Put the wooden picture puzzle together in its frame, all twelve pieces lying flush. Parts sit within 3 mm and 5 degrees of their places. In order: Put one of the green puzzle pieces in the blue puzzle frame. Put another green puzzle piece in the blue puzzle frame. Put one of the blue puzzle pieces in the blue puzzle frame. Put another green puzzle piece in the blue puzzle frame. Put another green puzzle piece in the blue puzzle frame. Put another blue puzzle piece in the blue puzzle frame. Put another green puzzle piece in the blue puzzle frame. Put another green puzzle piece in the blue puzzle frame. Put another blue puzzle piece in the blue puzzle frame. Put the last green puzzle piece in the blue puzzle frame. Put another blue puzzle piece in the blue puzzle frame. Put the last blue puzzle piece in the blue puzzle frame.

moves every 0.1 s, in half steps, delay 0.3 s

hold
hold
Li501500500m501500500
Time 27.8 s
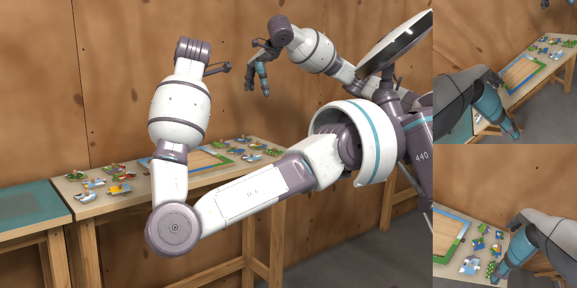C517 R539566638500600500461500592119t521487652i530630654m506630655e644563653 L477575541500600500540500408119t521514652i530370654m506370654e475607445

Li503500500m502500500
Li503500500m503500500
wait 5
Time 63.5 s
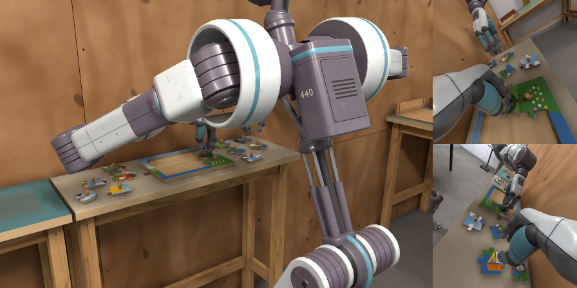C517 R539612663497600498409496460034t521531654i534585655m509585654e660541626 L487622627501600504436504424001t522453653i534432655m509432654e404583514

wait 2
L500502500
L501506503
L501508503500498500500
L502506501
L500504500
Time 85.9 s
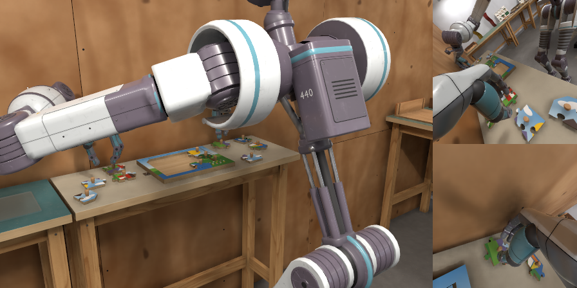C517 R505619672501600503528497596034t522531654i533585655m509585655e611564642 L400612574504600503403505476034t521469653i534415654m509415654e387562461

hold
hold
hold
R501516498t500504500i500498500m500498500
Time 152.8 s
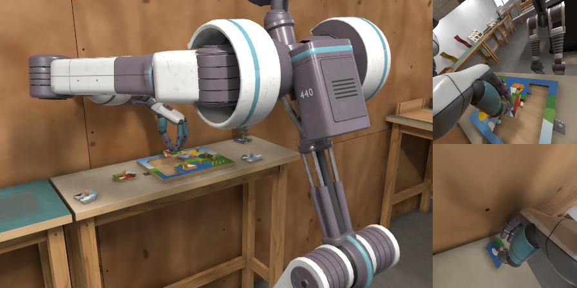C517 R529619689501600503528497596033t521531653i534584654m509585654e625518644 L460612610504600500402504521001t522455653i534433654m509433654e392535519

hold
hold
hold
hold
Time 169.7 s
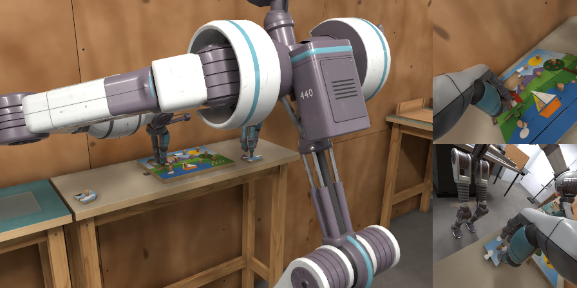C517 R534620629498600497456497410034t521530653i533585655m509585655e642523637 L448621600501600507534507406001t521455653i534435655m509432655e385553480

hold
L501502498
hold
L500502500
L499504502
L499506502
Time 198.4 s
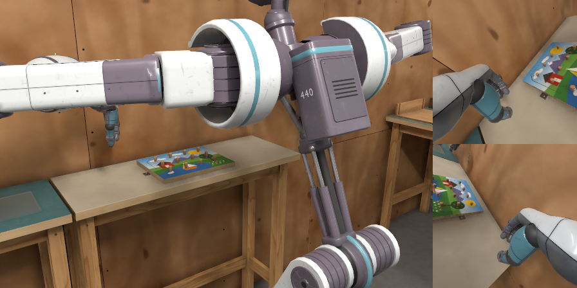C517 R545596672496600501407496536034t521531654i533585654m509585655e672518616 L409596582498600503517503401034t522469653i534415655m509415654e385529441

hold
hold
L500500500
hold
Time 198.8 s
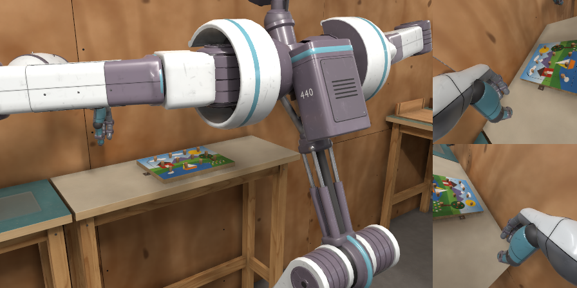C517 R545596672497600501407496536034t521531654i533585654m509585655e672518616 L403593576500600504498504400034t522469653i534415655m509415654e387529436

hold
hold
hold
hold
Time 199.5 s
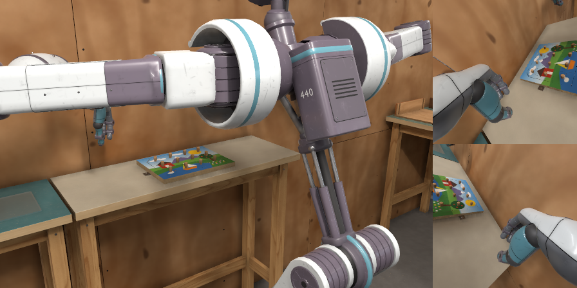C517 R545596672497600501407496536034t521531654i533585654m509585655e672518616 L403593577500600504498504400034t522469653i534415655m509415654e387529436

done
